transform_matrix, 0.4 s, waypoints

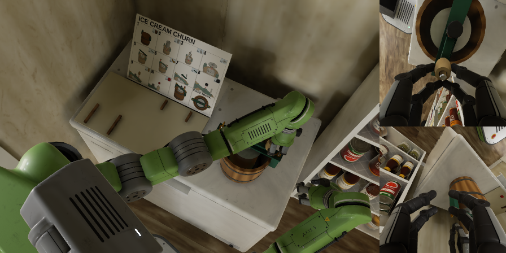R 580 -242 261, 27 36 -89, -80 60 0, 21, tips 18 -19 147, 18 19 147, -18 19 147, -18 -19 147. L 631 -77 265, 0 -1 -100, 87 50 -1, 24, tips 19 20 147, 18 -20 147, -18 -6 146, -18 7 146. Base. Camera 97 -167 1370, 32 29 -90, 66 -75 0
right matrix: -0.536 -0.799 0.273 0.580 -0.713 0.602 0.359 -0.242 -0.451 -0.002 -0.892 0.261; gripper: 0.021; thumb: 0.018 -0.019 0.147; index: 0.018 0.019 0.147; middle: -0.018 0.019 0.147; ring: -0.018 -0.019 0.147
left matrix: -0.496 0.869 0.000 0.631 0.868 0.496 -0.012 -0.077 -0.010 -0.006 -1.000 0.265; gripper: 0.024; thumb: 0.019 0.020 0.147; index: 0.018 -0.020 0.147; middle: -0.018 -0.006 0.146; ring: -0.018 0.007 0.146
base: 0.000 0.000 0.000

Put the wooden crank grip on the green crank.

right matrix: -0.536 -0.799 0.273 0.580 -0.714 0.602 0.359 -0.242 -0.451 -0.003 -0.893 0.261; middle: -0.018 0.020 0.146
left matrix: -0.496 0.868 -0.001 0.631 0.868 0.496 -0.013 -0.077 -0.011 -0.008 -1.000 0.264; gripper: 0.038; thumb: 0.019 0.030 0.147; index: 0.018 -0.030 0.147; middle: -0.018 -0.020 0.146; ring: -0.018 0.021 0.146
